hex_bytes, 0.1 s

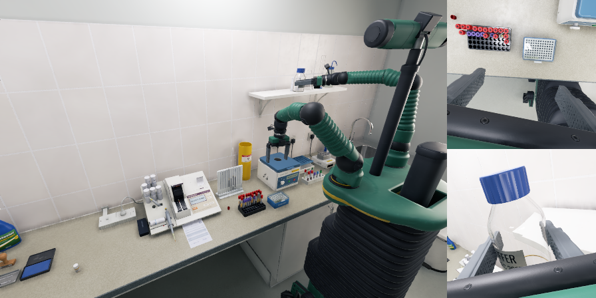R 471 166 1393, -92 14 36, 37 0 93, 67. L 317 570 1116, 0 100 0, 95 0 30, 110. Base. Camera 1787, 0 41 91, 100 1 0

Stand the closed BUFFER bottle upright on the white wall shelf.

80080080080080080075D800800800800800800000800800800
